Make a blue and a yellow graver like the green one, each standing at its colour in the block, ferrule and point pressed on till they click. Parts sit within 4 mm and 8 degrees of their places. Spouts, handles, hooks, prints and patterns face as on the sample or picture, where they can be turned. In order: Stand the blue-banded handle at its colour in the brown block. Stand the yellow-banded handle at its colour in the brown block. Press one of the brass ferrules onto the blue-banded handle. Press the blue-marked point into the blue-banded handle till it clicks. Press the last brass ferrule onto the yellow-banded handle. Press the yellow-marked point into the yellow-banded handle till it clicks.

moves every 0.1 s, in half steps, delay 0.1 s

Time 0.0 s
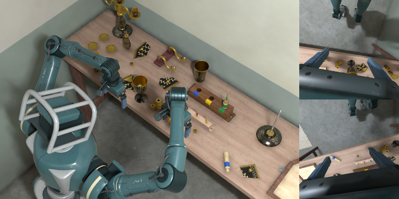C555 R521838456500600500430500571110e513798382 L457852500500600500430500571110e395809542

hold
B501499500
B502496500
B505491501
B507486501
B510482501
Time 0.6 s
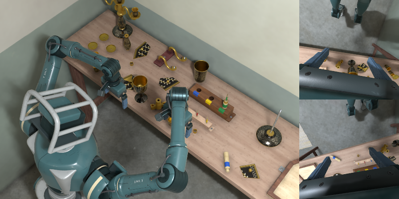C555 R523838456500600500430500571110e515798382 L458852500500600500430500571110e397809542

B512479501
B515475502
B516471502
B518468502
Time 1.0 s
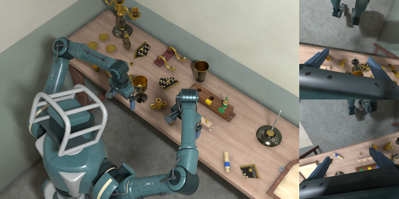C555 R532838454500600500429500571110e525798380 L468852497500600500429500571110e406809539

B519466503
B521464503
B521463503
B522462503
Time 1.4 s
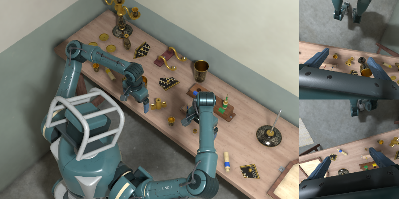C555 R548838450500600500429500570110e541798376 L483852493500600500429500570110e421809535

B522461503
B522461502
B522461502
B521462503
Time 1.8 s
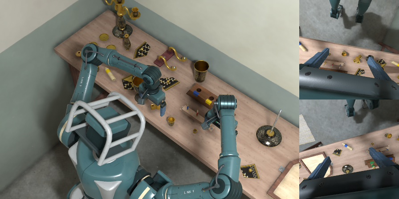C555 R566838446500600500428500570110e560798372 L501852489500600500428500570110e438809530

B521464503
B519466503
B518468502
B516471502
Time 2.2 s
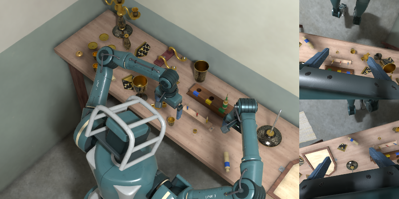C555 R583838442500600500428500569110e577798369 L517852485500600500428500569110e454809525

B515474502
B512478502
B510482501
B508486501
